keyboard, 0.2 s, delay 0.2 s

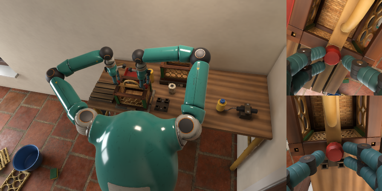R -108 919 734, 1 100 1, 29 -1 96, 25, tips 0 -22 145, 12 20 147, -12 21 147. L -286 921 780, 0 100 0, 10 0 -99, 22, tips 0 19 145, 12 -20 146, -12 -20 146. Base. Camera 1106, -10 81 58, 99 13 0

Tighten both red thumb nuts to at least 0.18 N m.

R> d1 q25 L> w1 q25 z3
